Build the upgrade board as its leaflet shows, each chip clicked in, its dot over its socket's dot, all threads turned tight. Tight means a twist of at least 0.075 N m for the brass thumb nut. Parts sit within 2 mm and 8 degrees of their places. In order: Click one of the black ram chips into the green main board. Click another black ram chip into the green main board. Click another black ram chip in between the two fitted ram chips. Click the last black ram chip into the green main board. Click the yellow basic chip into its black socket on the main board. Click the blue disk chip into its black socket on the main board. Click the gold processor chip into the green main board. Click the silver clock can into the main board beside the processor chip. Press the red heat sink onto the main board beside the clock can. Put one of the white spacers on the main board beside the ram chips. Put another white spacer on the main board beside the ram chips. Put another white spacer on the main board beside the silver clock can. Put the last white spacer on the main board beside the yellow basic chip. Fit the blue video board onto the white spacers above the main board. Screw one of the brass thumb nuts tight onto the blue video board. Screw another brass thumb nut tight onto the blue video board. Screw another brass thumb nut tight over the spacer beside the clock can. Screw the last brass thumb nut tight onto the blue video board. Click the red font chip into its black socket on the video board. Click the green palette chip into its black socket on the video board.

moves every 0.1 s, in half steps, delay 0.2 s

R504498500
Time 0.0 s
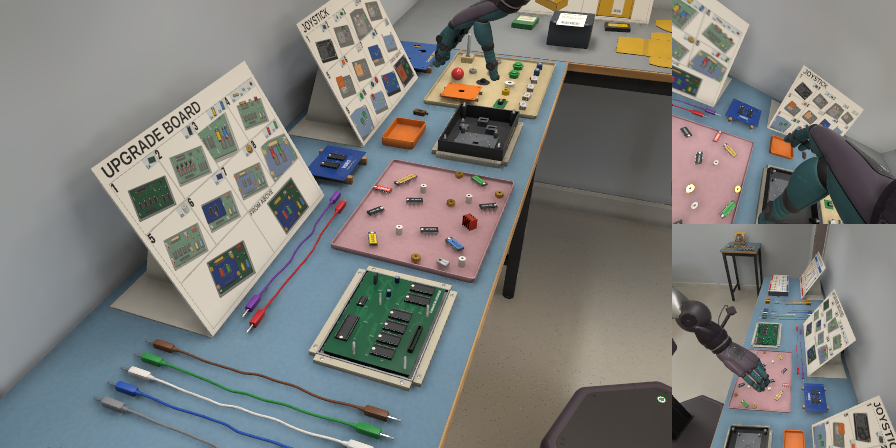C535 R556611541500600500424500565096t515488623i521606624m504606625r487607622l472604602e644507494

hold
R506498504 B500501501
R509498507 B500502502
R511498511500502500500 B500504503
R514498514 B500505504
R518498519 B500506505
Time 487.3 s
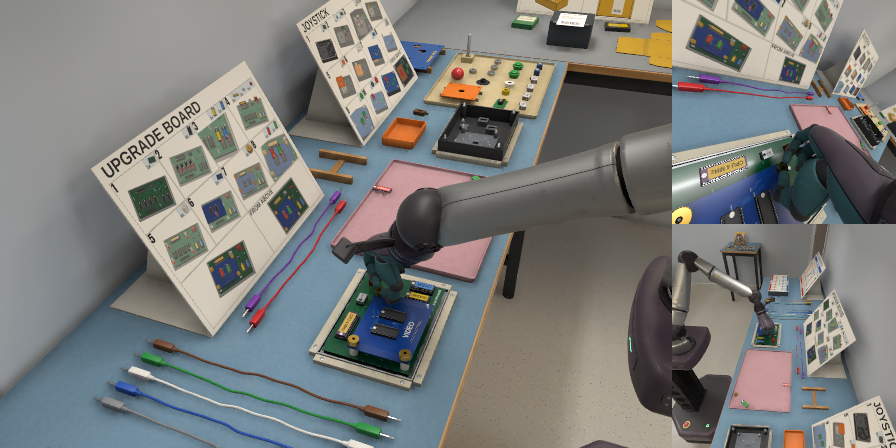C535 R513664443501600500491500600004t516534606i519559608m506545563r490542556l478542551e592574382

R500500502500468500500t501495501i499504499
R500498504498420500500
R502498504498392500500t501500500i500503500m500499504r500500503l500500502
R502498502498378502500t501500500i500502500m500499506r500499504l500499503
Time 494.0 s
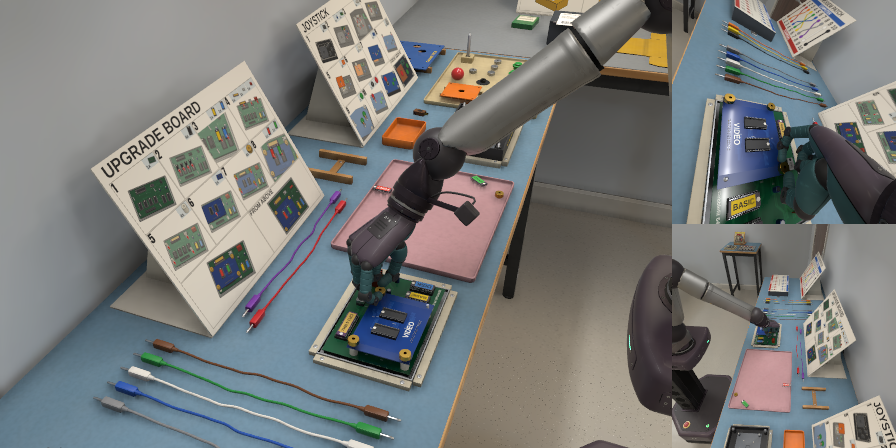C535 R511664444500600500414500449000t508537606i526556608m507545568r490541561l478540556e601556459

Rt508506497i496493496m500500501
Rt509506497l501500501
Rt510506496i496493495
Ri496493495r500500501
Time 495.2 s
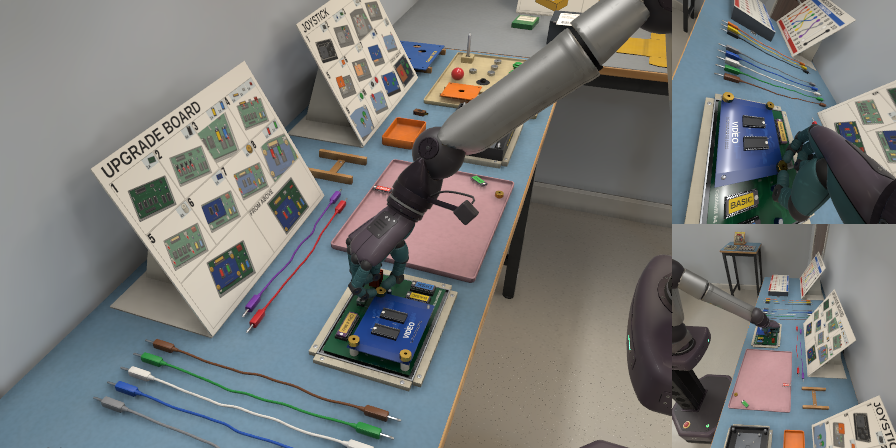C535 R511664444500600500414500449007t519532605i518562608m507545569r490541563l479540557e601556459

Rt490501500i509498500
Rt489502500i510496500
Rt494503500i506495500
Rt500506499i499493498
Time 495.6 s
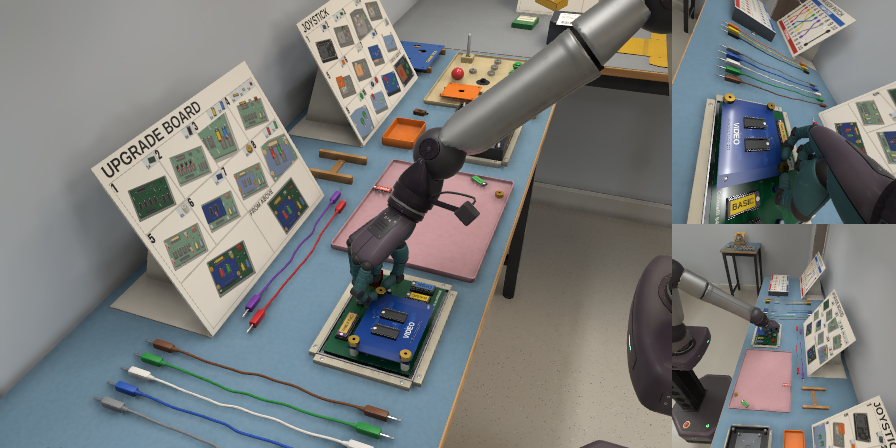C535 R511664444500600500414500449005t508533606i528561608m507545569r490541563l479540557e601556459

Rt506509498i495490497
Rt506510497i494490496
Rt507506498i496493497
hold
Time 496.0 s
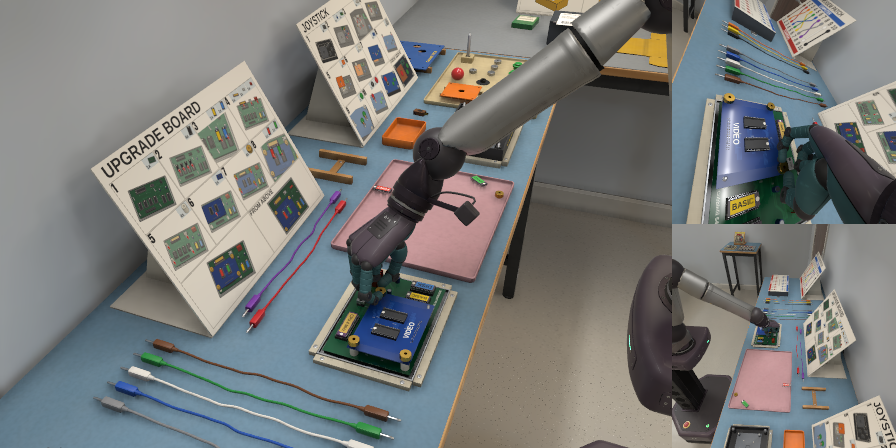C535 R511664444500600500414500449000t509536606i527556608m507545569r490541563l479540557e601556459

Rt508506497i496493496
Rt508506496i495494495
Rt509507496
Rt509507496i495493496
Rt509507496
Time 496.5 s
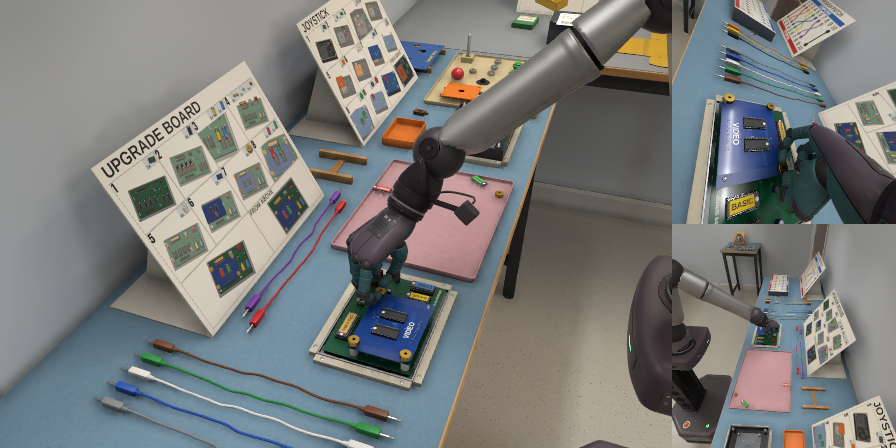C535 R511664444500600500414500449002t511535606i523558609m507545569r490541563l479540557e601556459

Rt508508496
Rt507508496
Rt505498500i500503500
Rt505496500i499506500
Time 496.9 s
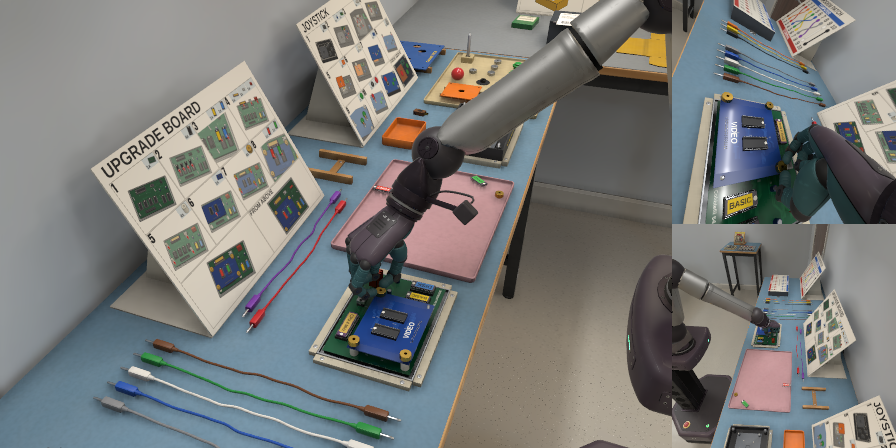C535 R511664444500600500414500449002t515535606i518558608m507545569r490541563l479540557e601556459

Rt503496500i500505500
Rt497498500i503503500
Rt491501500i508499500
Rt489502500i510497500
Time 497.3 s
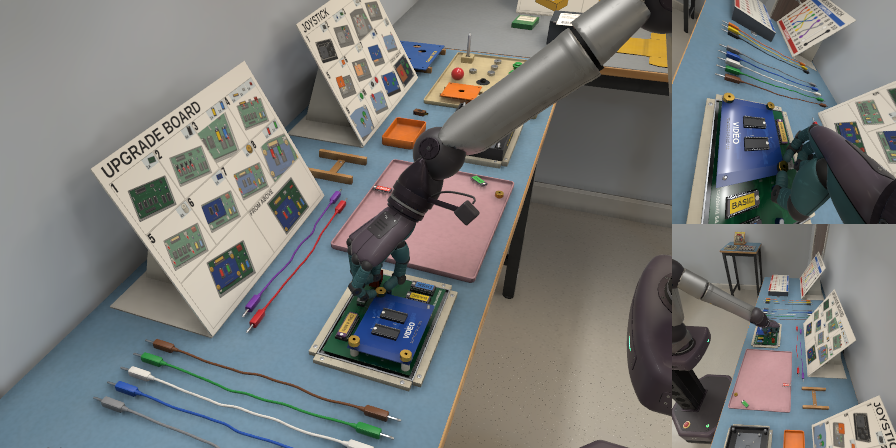C535 R511664444500600500414500449008t518531606i519563608m507545569r490541563l479540557e601556459

Rt492503499i508495499
Rt498505499i502494498
Rt503508498i496491497
Rt506510497i494490496
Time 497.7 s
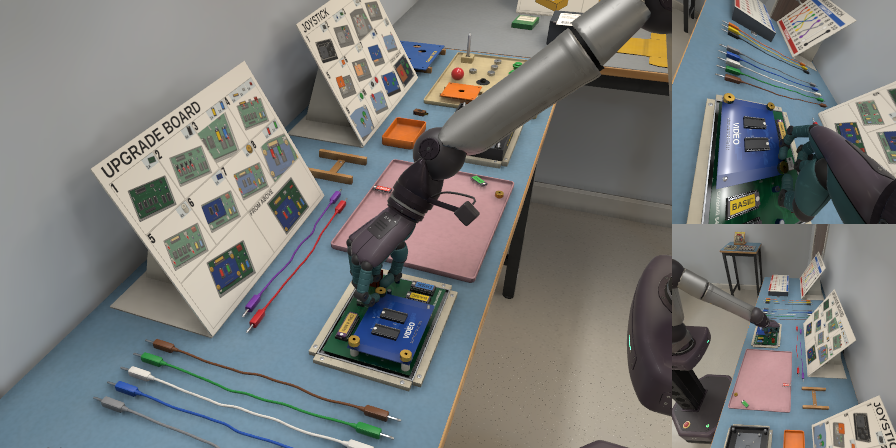C535 R511664444500600500414500449004t507533606i529560608m507545569r490541563l479540557e601556459

Rt507507498i495493497
Rt507506498
hold
Rt508506497i496493496
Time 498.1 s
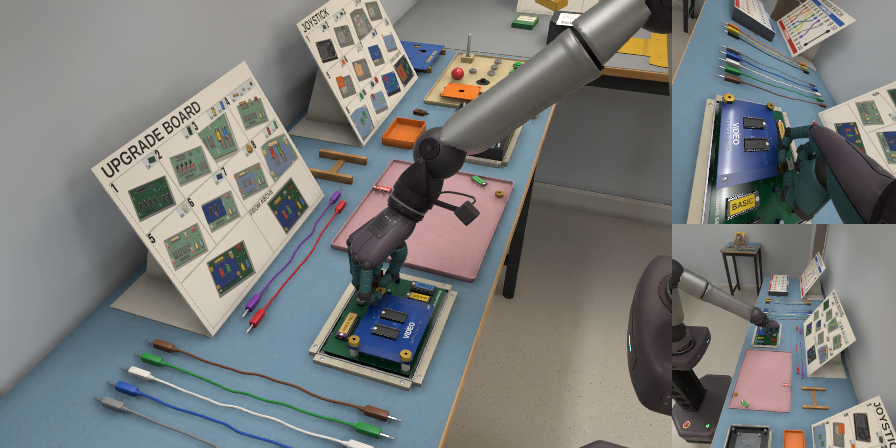C535 R511664444500600500414500449000t509536606i525557608m507545569r490541563l479540557e601556459

Rt509506496
Ri496493496
Rt509507495i496493495
Rt509508495
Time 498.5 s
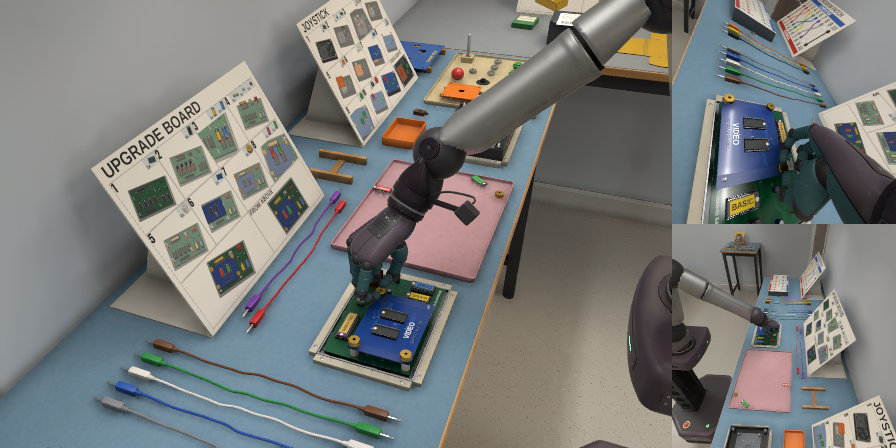C535 R511664444500600500414500449002t512535607i523558609m507545569r490541563l479540557e601556459

hold
Rt505499500i500501500
Rt504497500i499505500
hold
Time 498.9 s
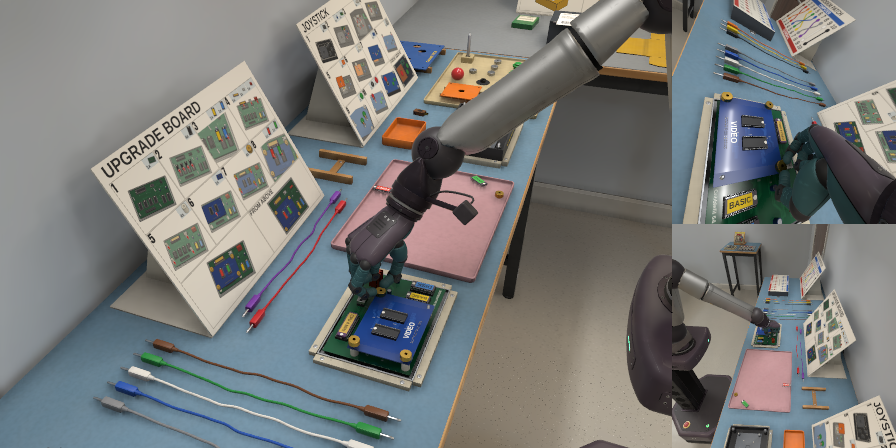C535 R511664445500600500414500449002t515535606i518558608m507545569r490541563l479540557e601556459

Rt499498500i502504500
Rt493499500i506500500
Rt489501500i510497500
Rt489502500i509496500
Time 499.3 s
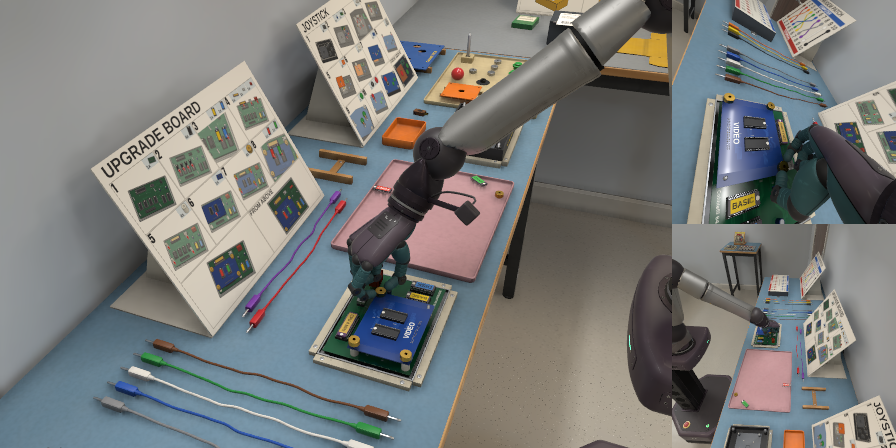C535 R511664444500600500414500449008t516531606i520563608m507545569r490541563l479540557e601556459

Rt495504499i504495499
Rt502507499i498493498
Rt507510497i495490496
Rt508508498i495492497
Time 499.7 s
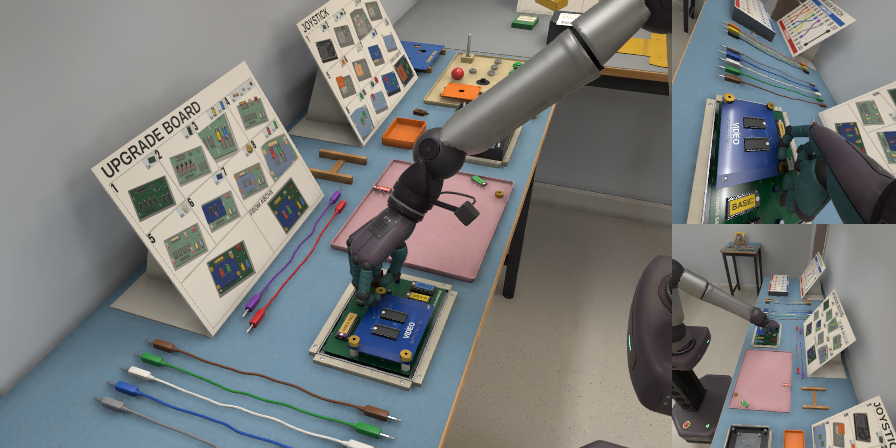C535 R511664444500600500414500449001t507535606i528558607m507545569r490541563l479540557e601556459

Rt507506498
Rt507506497
Ri496493496
Rt508506496i496493495
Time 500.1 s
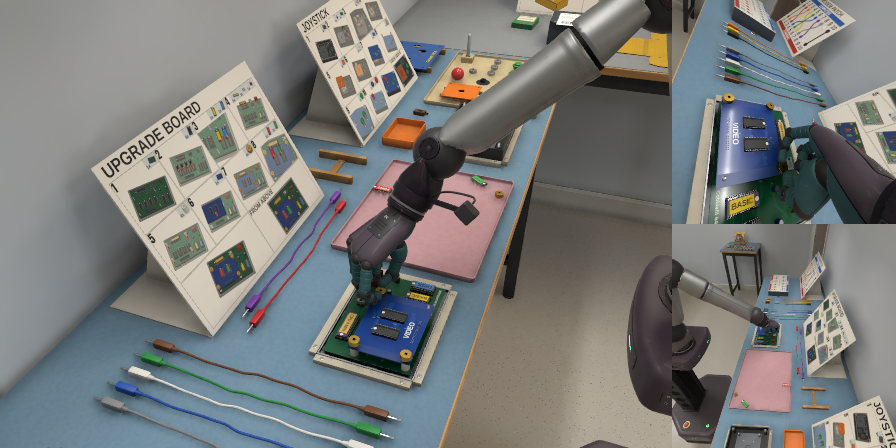C535 R511664444500600500414500449000t510536606i526557608m507545569r490541563l479540557e601556459

Ri495493495
Rt510507496
hold
Ri499492496
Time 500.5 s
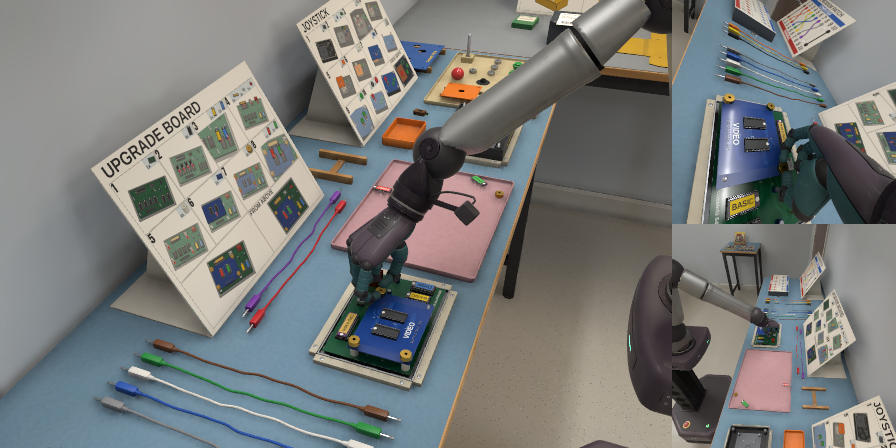C535 R511664444500600500414500449002t512535606i521559609m507545569r490541563l479540557e601556459

Rt505499500i499500500
Rt505498499i499503500
Rt504497499i499505500
Rt501497499i500504499
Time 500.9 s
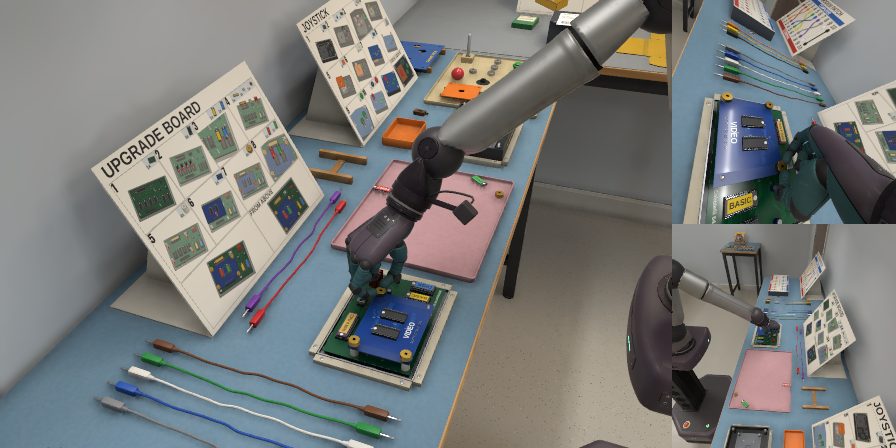C535 R511664444500600500414500449003t516534606i518559608m507545569r490541563l479540557e601556459

Rt495499500i504502500
Rt491501500i509499500
Rt489502500i510496500
Rt493503500i507495499
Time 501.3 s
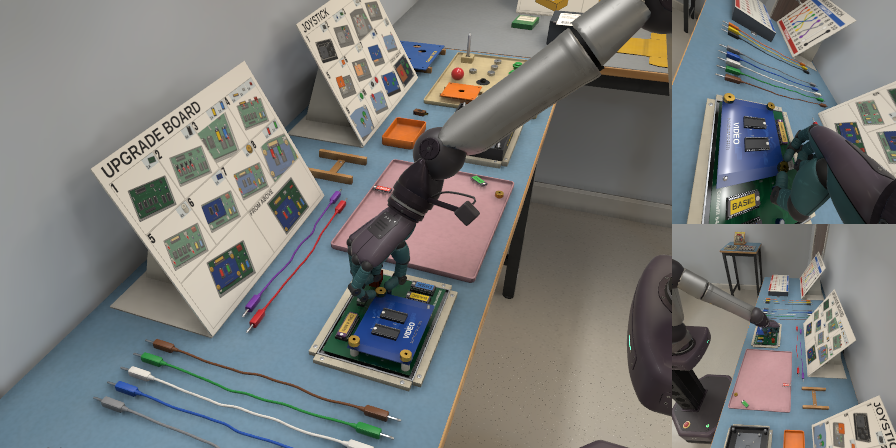C535 R511664444500600500414500449008t514531606i522563608m507545569r490541563l479540557e601556459

Rt499506499i500493498
Rt505509498i496491497
Rt506510498i494490497
Rt507506498i496493497
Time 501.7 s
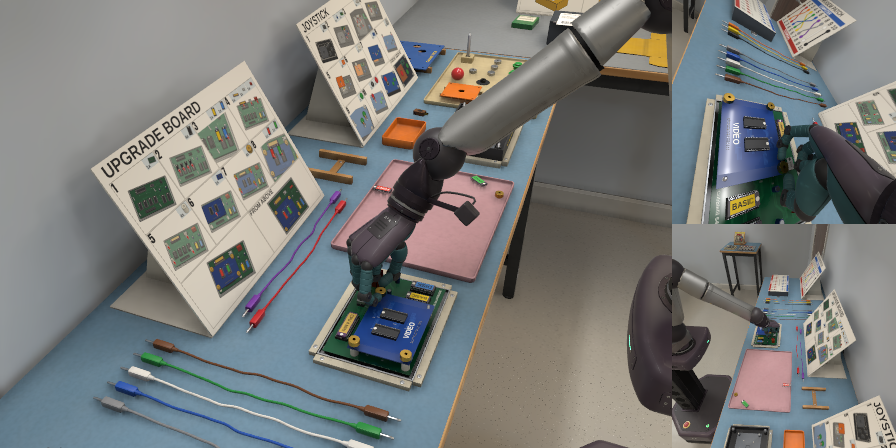C535 R511664444500600500414500449000t508536605i528557607m507545569r490541563l479540557e601556459

Ri495493497
Rt507506497i495493496
Rt508506496
Rt509506496i496493495
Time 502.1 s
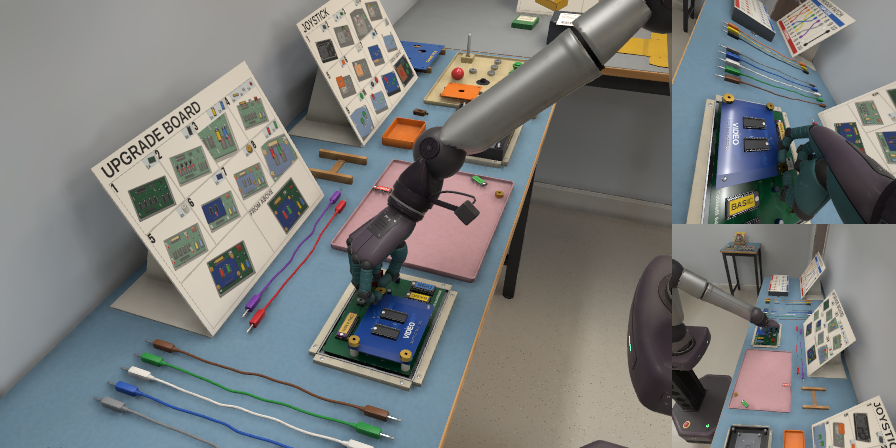C535 R511664444500600500414500449000t509536606i525557609m507545569r490541563l479540557e601556459

hold
Rt510508496i497493495
hold
Rt508508496
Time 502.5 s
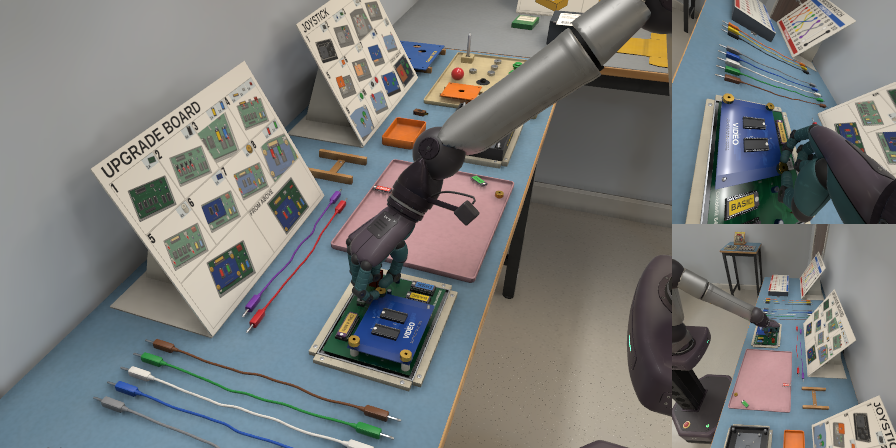C535 R511664444500600500414500449002t513535606i520558609m507545569r490541563l479540557e601556459

Rt505498500i499502500
Rt505496500i499505500
hold
Rt498498499i503503499
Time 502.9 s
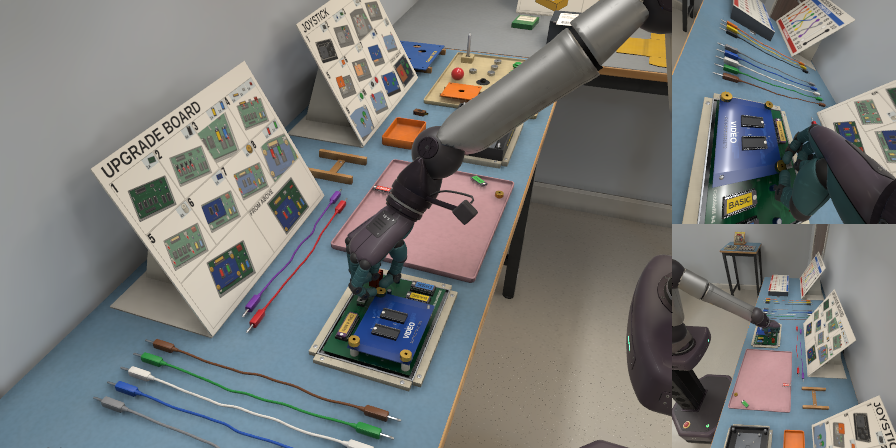C535 R511664444500600500414500449003t516534606i518559608m507545569r490541563l479540557e601556459

Rt492500500i507500500
Rt489502500i510497500
Rt491503500i508496500
Rt496505500i503494499
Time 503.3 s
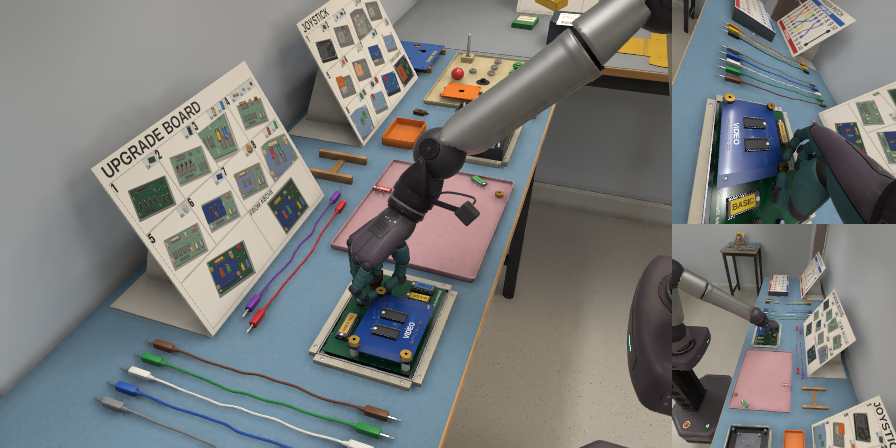C535 R511664444500600500414500449008t514531606i523563608m507545569r490541563l479540557e601556459

Rt502508498i497492497
Rt506510497i494490496
Rt507507498
Rt507506498
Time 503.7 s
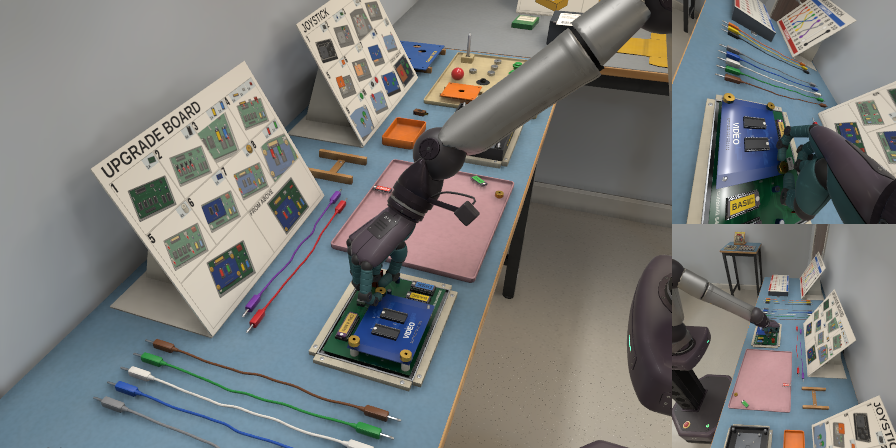C535 R511664444500600500414500449000t508537606i527556607m507545569r490541563l479540557e601556459

Rt508506497i496493496
hold
Rt508506496i495493496
Rt509507496
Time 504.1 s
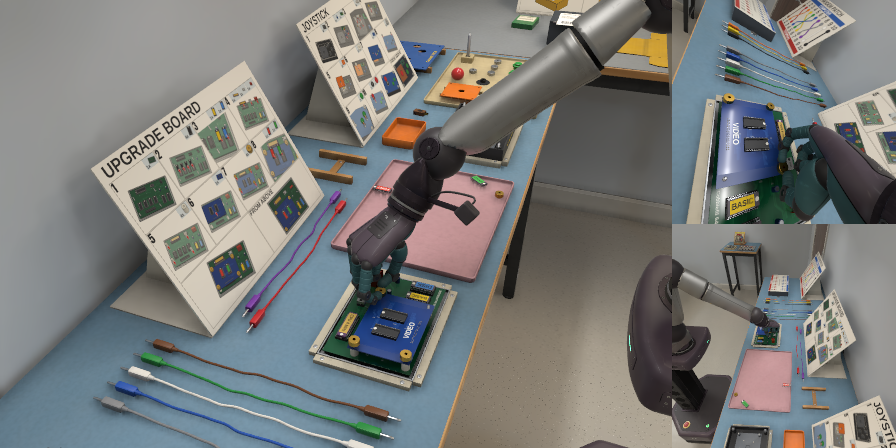C535 R511664444500600500414500449000t510536607i525557608m507545569r490541563l479540557e601556459

Ri496493495
Rt509508495
Rt508508495i499492495
Rt505499499i498501499
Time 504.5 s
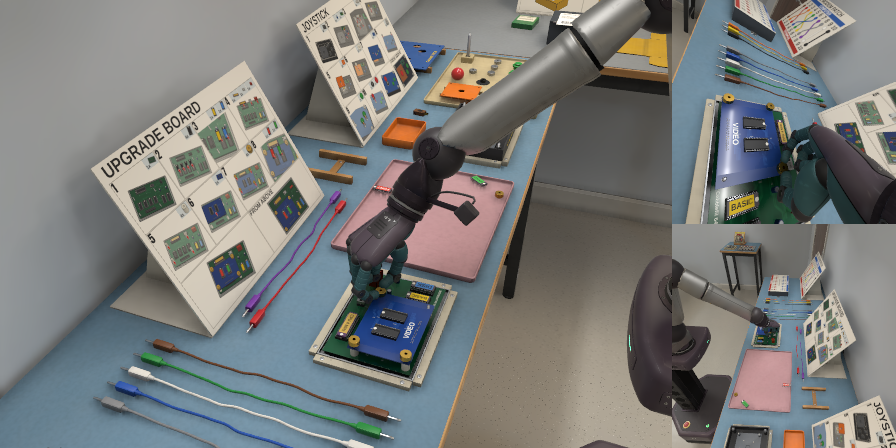C535 R511664444500600500414500449002t513535607i520558608m507545569r490541563l479540557e601556459

Rt505498499i498504500
Rt504497500i499505500
Rt500497500i501504500
Rt495499500i506501500
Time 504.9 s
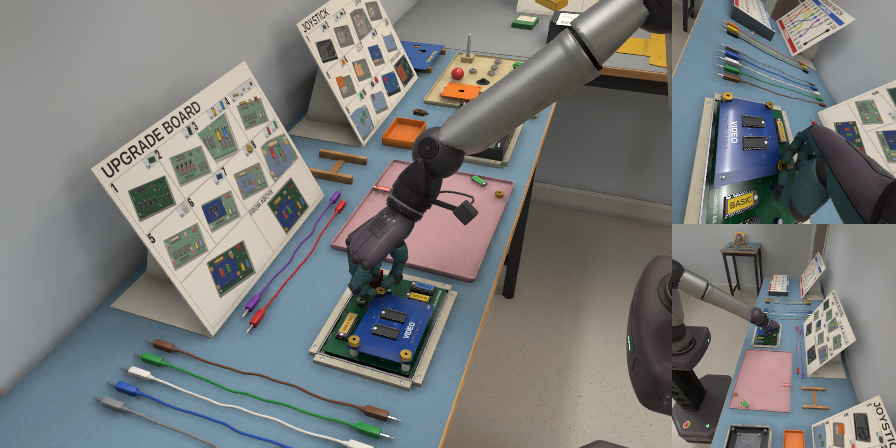C535 R511664444500600500414500449005t517533606i518561608m507545569r490541563l479540557e601556459

Rt490501500i509498500
Rt489503500i510496500
Rt494503500i505495499
Rt500506499i499493498
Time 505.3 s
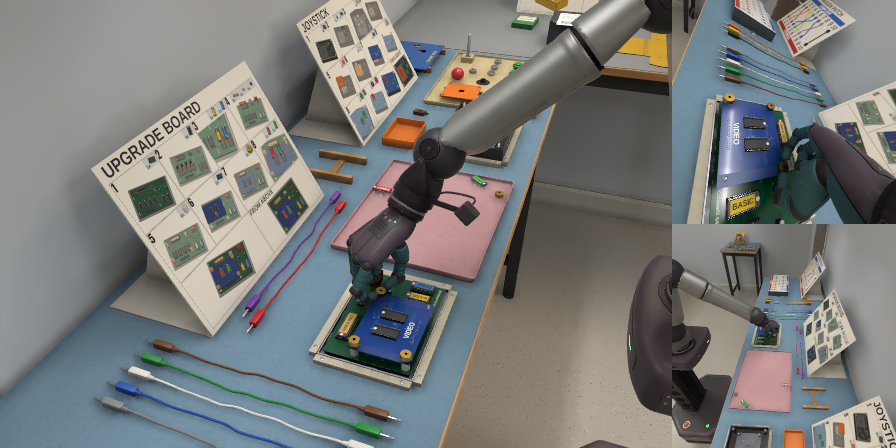C535 R511664444500600500414500449007t511532606i525562608m507545569r490541563l479540557e601556459

Rt506509498i495490497
Rt506510497i494490496
Rt507506498i496493497
hold
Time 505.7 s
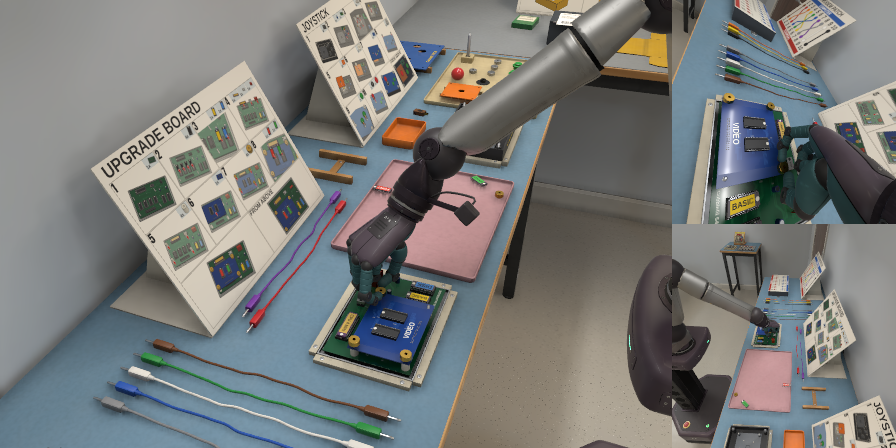C535 R511664444500600500414500449000t509536606i527556608m507545569r490541563l479540557e601556459

Rt508506497i496493496
Rt508506496
Ri495493495
Rt509507496i496493495
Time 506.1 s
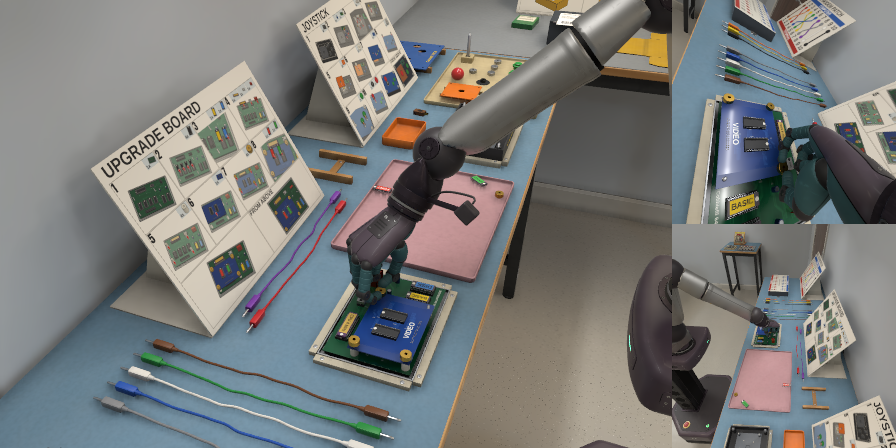C535 R511664444500600500414500449001t510535606i524557609m507545569r490541563l479540557e601556459

hold
Rt508508496i498492496
Rt507508496i499492496
Rt504498499i498502499
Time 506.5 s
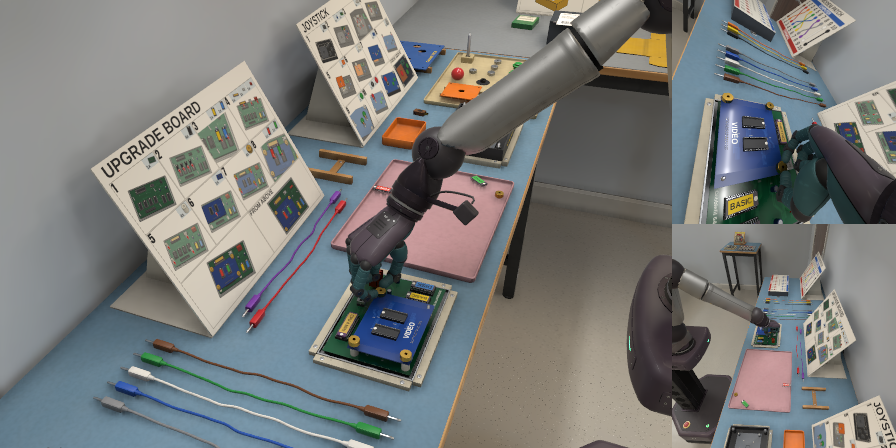C535 R511664444500600500414500449002t514535606i520558609m507545569r490541563l479540557e601556459

Rt504496499i500505499
Rt502496500i501505500
Rt497498500i505503500
Rt492501500i508499500
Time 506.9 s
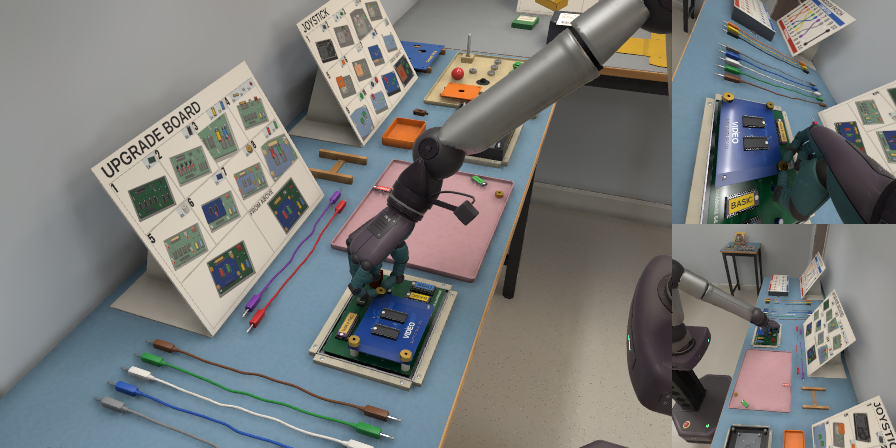C535 R511664444500600500414500449008t517531606i519563608m507545569r490541563l479540557e601556459

Rt490502500i509497500
Rt493503500i506496500
Rt498505500i501494499
Rt504508498i496491497
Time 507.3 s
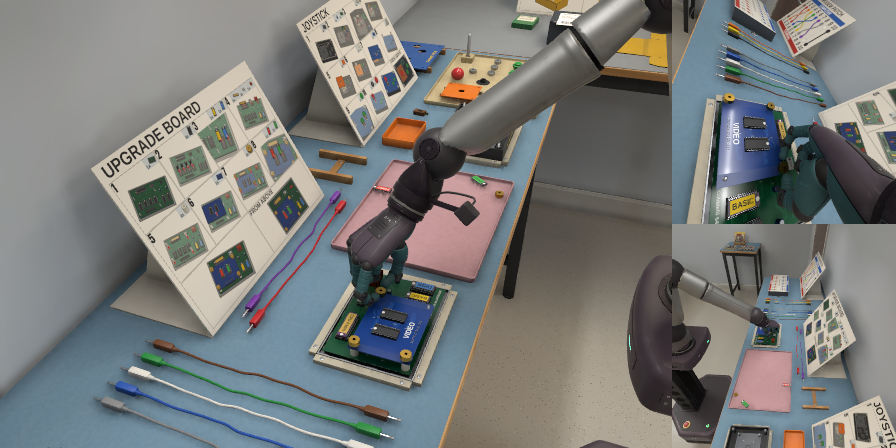C535 R511664444500600500414500449004t507533606i528560608m507545569r490541563l479540557e601556459

Rt506510497i494490496
Rt507507498
Ri496493497
hold
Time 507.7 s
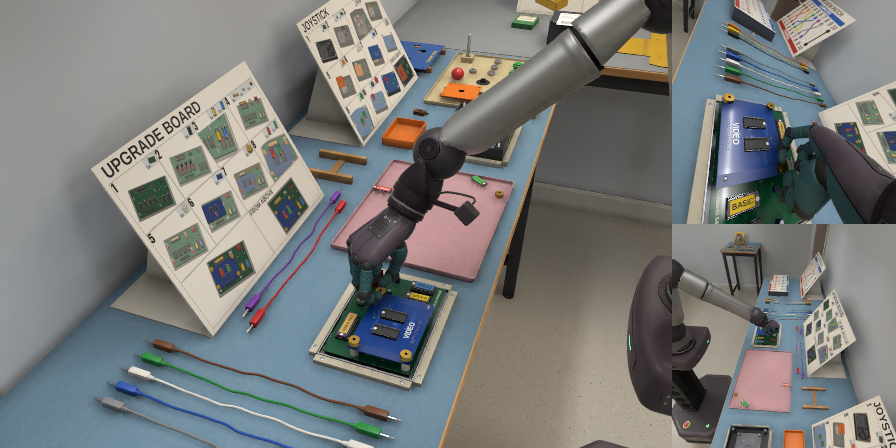C535 R511664444500600500414500449000t508537606i526557608m507545569r490541563l479540557e601556459

Rt507506497
hold
hold
Rt507506496i496493495
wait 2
Rt502499500i500501499
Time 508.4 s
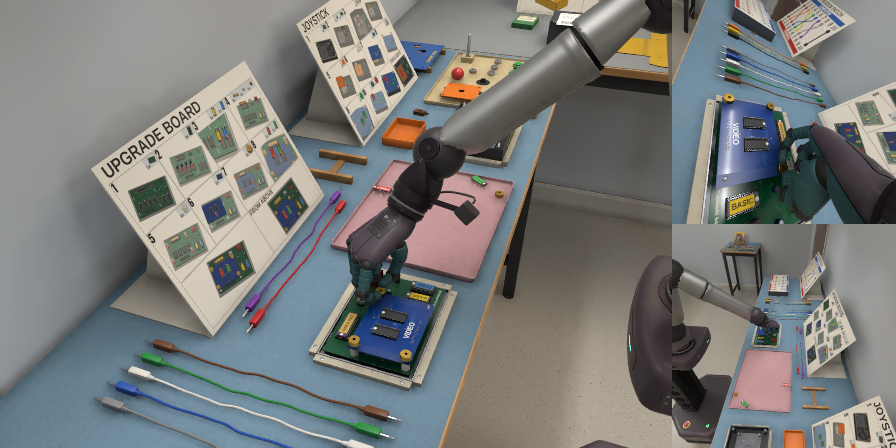C535 R511664443500600500414500449001t510535606i523558609m507545569r490541563l479540557e601556459

Rt501498499i502503499
Rt500497500i502504500
Rt498498500i502502500
Rt497499500i503500500
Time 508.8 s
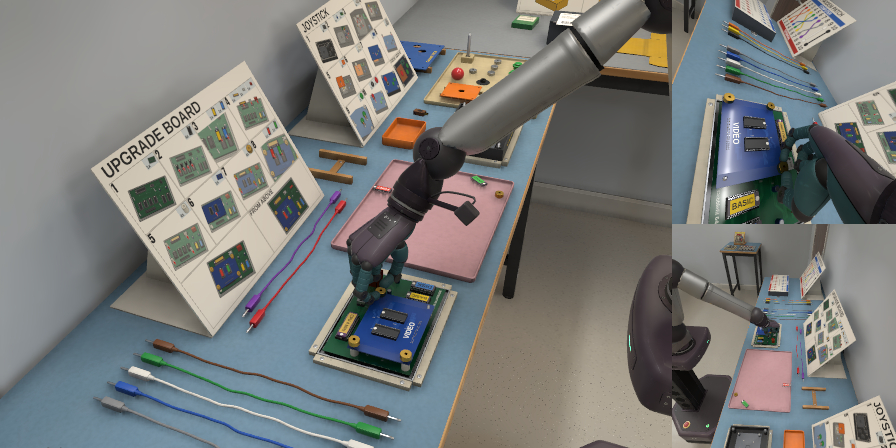C535 R511664444500600500414500449005t511533606i525561608m507545569r490541563l479540557e601556459

Rt496501500i504498500
Rt496501500
Rt499503500i500496499
Rt503506499i496493498
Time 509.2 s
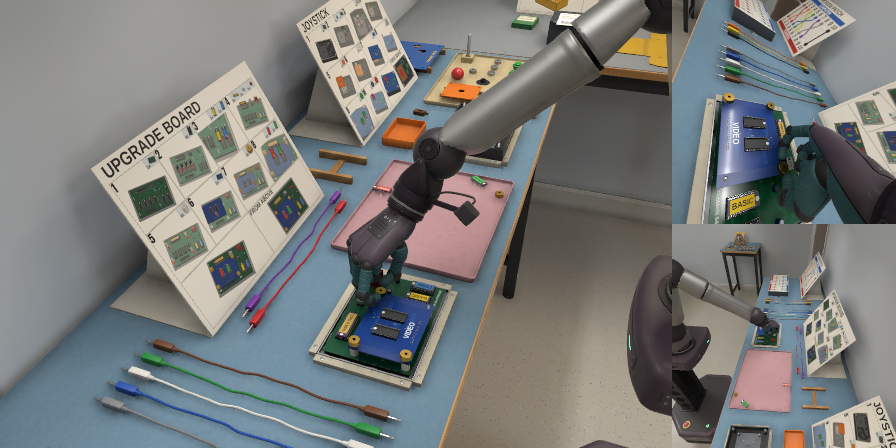C535 R511664444500600500414500449004t507533606i529560608m507545569r490541563l479540557e601556459

Rt507510497i494491496
Rt508507498i495492497
hold
hold
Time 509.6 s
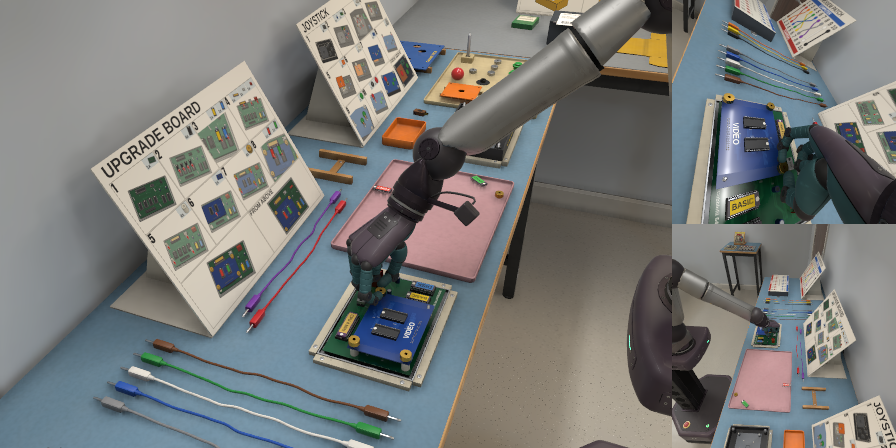C535 R511664444500600500414500449000t510536606i526556608m507545569r490541563l479540557e601556459

Ri496493496
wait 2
Ri497493496
hold
Rt506507497
Rt505508496
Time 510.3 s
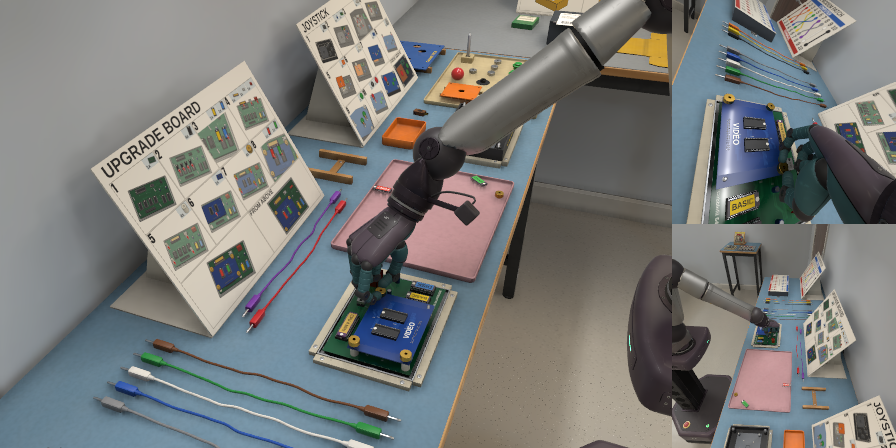C535 R511664444500600500414500449000t510536606i525557608m507545569r490541563l479540557e601556459

Rt503504498i499496497
Rt500499499i502501499
Rt499497499i503504499
Rt500497500i501504500
Rt504497500i497504500
Rt507497500i493503500
Rt508498500i492502500
Rt499500500i501500500
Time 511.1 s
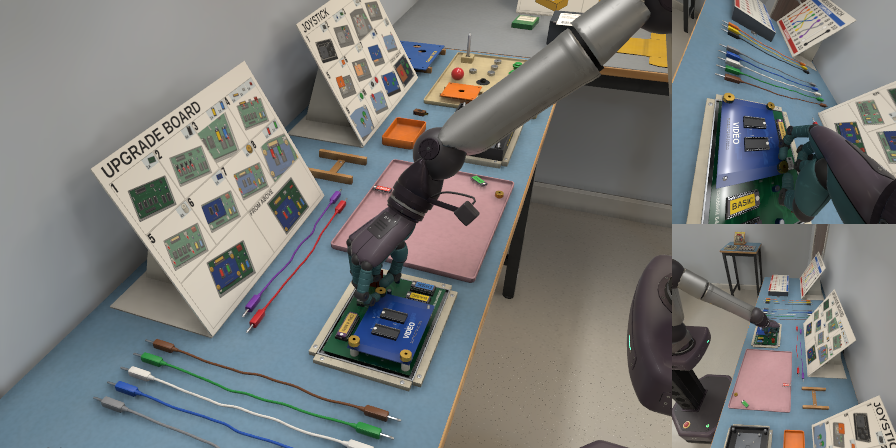C535 R511664444500600500414500449006t511533606i525562608m507545569r490541563l479540557e601556459

Rt501498501i498501500m500499504r500500502l500499501
Rt501498501i498502500r500499503l500500502
Rm500499504l500500502
Rt502499500l500500502
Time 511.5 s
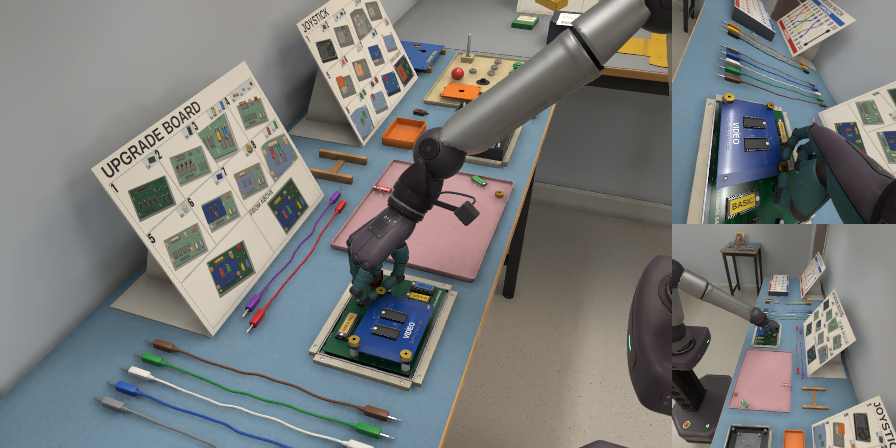C535 R511664444500600500414500449008t515531606i521563608m507544571r490541564l479540557e601556459

R504498500502500500500t501502500i499497500l500499501
Rt501505500i500495500
Rt500505500i500495500
Ri501495500
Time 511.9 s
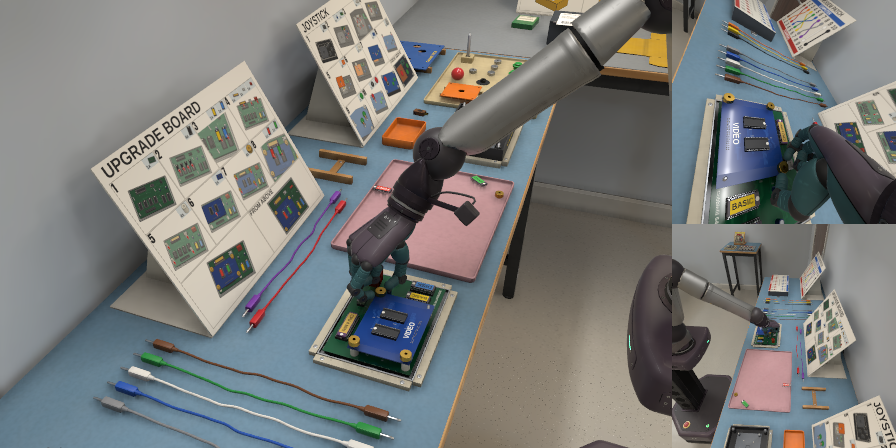C535 R511664444500600500414500449008t517530606i518564608m507544574r490540566l479539559e601556458

Rt500499499i500498499
R502498500t501507495i502490494m500500499r500501499l500500499
Rt502516490i503484489m500500497r500500497l501500497
Rt503520488i505481487
Ri504481487m500500497r500500497
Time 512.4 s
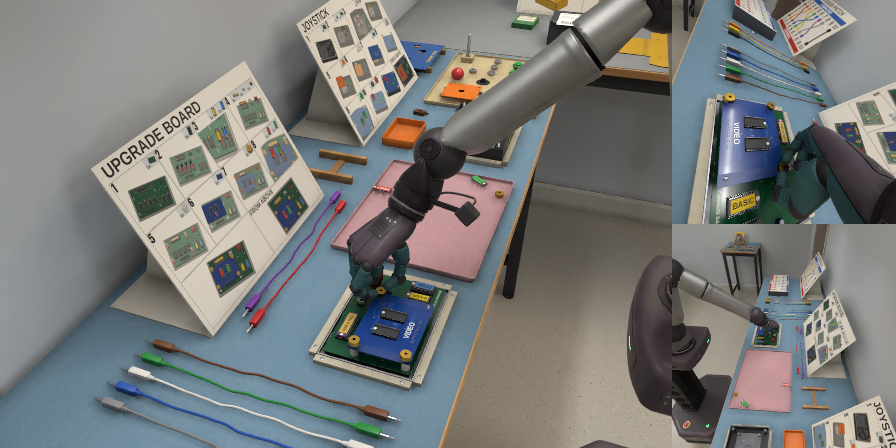C535 R511664444500600501414501449003t518533605i519560608m507544573r490540565l479539558e601556458

R504498500500512500500t502521488i504479486m500500497r500500497l501501498
R502498500500526500500m500500497l501500498
R502498500500540500500t503520488m500500497r500500497l500500498
R502500502500546500500m500500497r500500497l500500498
